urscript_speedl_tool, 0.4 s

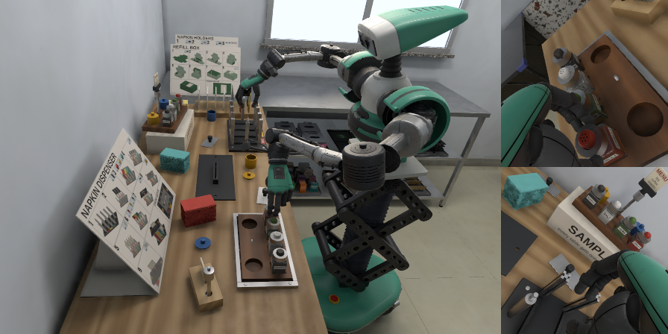R 26 551 1388, 0 100 0, -100 0 -7, 30, tips 15 24 124, 24 69 126, 6 69 125, -10 40 66, -22 39 59. L 111 669 838, 0 100 0, -8 0 100, 35, tips 15 -21 124, 24 -71 126, 6 -71 126, -10 -40 66, -21 -39 60. Base. Camera 751, 4 53 85, 100 -7 0

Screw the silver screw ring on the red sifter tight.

speedl(in_tool([0.000, 0.000, 0.000, 0.00, 0.00, 0.00]), a=5) # right
rq_move(174) # right
set_thumb([0.000, 0.000, 0.000]) # right
set_index([0.000, 0.000, 0.000]) # right
set_middle([0.000, 0.000, 0.000]) # right
set_ring([0.000, 0.000, 0.000]) # right
set_little([0.000, 0.000, 0.000]) # right
speedl(in_tool([0.000, 0.000, 0.000, 0.01, -0.02, 0.13]), a=5) # left
rq_move(213) # left
set_thumb([0.010, -0.091, -0.037]) # left
set_index([-0.005, 0.043, -0.013]) # left
set_middle([-0.003, 0.042, -0.017]) # left
set_ring([0.000, 0.000, -0.008]) # left
set_little([-0.001, -0.001, -0.005]) # left
set_base([0.000, 0.000, 0.000])
